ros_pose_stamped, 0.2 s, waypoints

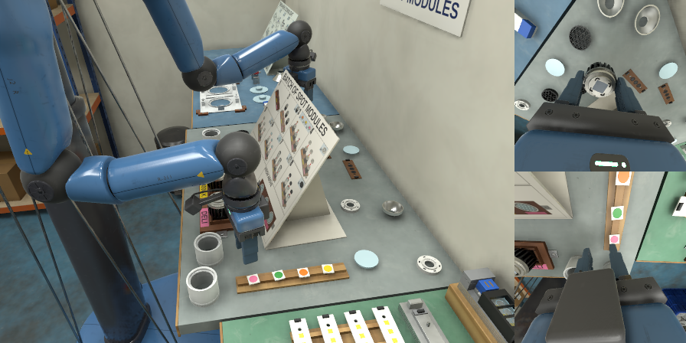R 346 -184 72, 0 2 -100, 45 -89 -2, 34. L 440 434 114, 3 1 -100, 79 -61 2, 57. Base. Camera 445 -697 605, -11 82 -56, 99 11 -4
right_pose: {position: {x: 0.3456, y: -0.1838, z: 0.0717}, orientation: {x: -0.973, y: -0.232, z: -0.004, w: 0.010}}
right_gripper: {position: 0.0338}
left_pose: {position: {x: 0.4396, y: 0.4338, z: 0.1137}, orientation: {x: 0.898, y: 0.439, z: 0.017, w: 0.001}}
left_gripper: {position: 0.0572}
base: {forward: 0.0000, left: 0.0000, turn_left: 0.000}

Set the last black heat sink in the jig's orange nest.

right_pose: {position: {x: 0.3584, y: -0.2069, z: 0.0524}, orientation: {x: -0.981, y: -0.194, z: -0.001, w: 0.002}}
left_pose: {position: {x: 0.3910, y: 0.4304, z: 0.1334}, orientation: {x: 0.890, y: 0.455, z: 0.027, w: -0.008}}
left_gripper: {position: 0.0512}
base: {forward: 0.0000, left: -0.0001, turn_left: 0.000}
